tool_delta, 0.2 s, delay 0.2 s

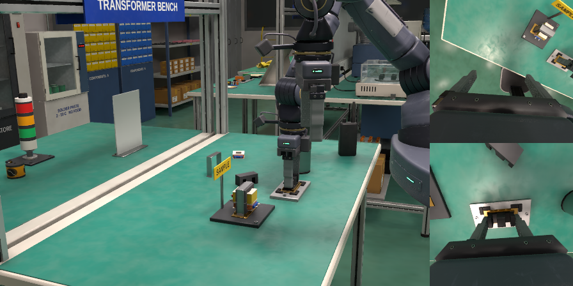R 187 395 1174, 0 100 0, 39 0 92, 56. L 170 191 860, 0 100 0, 4 0 100, 110. Base. Camera 429, -1 24 97, 100 2 0

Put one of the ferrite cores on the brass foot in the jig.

R500500501500500500513 L500500500500500500500 B500500500
